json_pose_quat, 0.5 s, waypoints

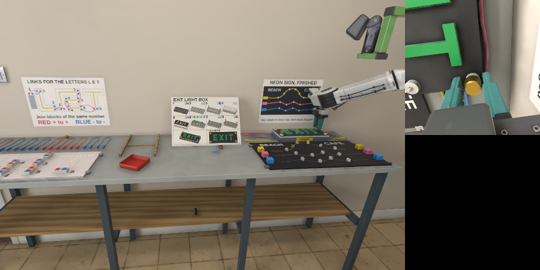R 870 41 69, 0 0 -100, 100 6 0, 31. Base. Camera -458 991 537, 93 -11 -36, -11 -99 2
{"arm": {"position": [0.870, 0.041, 0.069], "rotation": [0.002, 0.687, 0.727, 0.000], "gripper": 0.031}, "base": [0.000, 0.000, 0.000]}

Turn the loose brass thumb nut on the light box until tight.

{"arm": {"position": [0.870, 0.041, 0.068], "rotation": [0.000, 0.596, 0.803, -0.001], "gripper": 0.016}, "base": [0.000, -0.001, 0.000]}
